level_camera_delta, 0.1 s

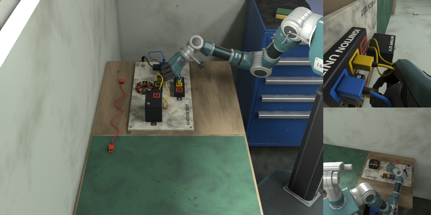R -14 1024 1416, -83 56 -1, -4 -8 -100, 4, tips 12 33 124, 16 60 126, 7 45 62, -10 43 56, -22 42 51. Base. Camera 1096, 0 65 76, 100 1 0

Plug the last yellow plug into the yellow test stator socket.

R500498499498501499496t504516495i503481493m500500500r500500499l500500499 B500500500
